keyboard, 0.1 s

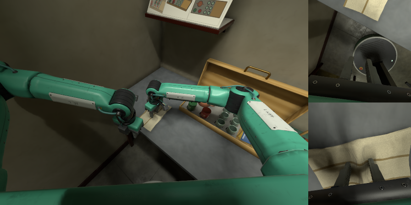R 1 609 442, 0 100 0, -64 0 -77, 41. L -101 494 247, -1 100 -1, 91 0 -41, 28. Base. Head -3 49. Camera 623, 0 75 66, 100 0 0

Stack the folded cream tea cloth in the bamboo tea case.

R> x7
